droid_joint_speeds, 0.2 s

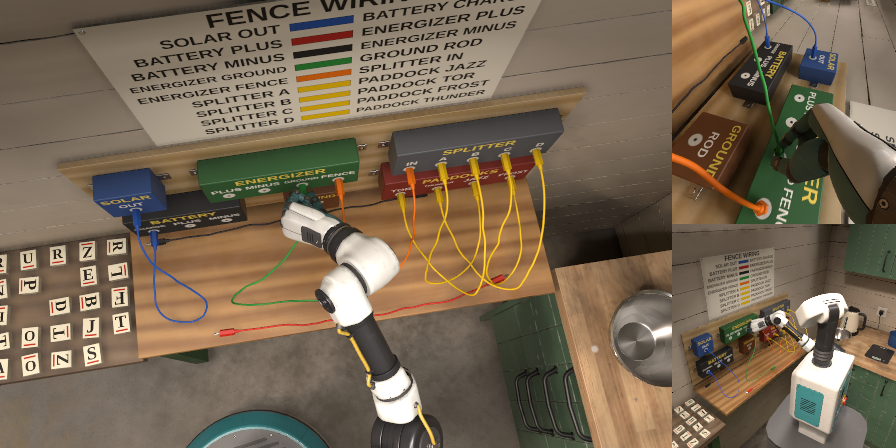R joints 27 48 106 70 -63 -82, 591 -382 248, 82 -19 -53, 23 97 0, 2, tips 16 34 125, 16 58 126, 7 45 63, -10 43 56, -22 42 51. Torso joints 428. Base. Camera 244 -340 1293, 26 -8 -96, -29 -96 0

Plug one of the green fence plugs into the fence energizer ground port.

[0.04, -0.05, -0.04, -0.03, -0.03, -0.03, 0.99, -0.005, -0.036, 0.006, -0.007, 0.045, 0.010, 0.000, 0.000, -0.007, 0.000, 0.000, 0.000, 0.000, 0.000, 0.000, 0.000, 0.000, 0.000, 0.00]
